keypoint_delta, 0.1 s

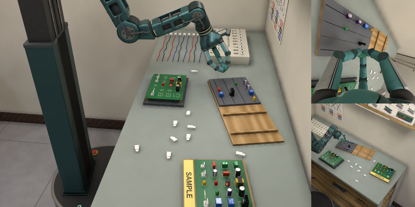R 248 601 1165, 42 75 -50, -18 -48 -86, 5, tips 0 -13 152, 6 3 151, -12 7 152. Base. Camera 715, -2 55 84, 100 4 0

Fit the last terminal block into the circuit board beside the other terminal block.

R496499502515486491522488502t500508496i492495495m510491494 B500500500
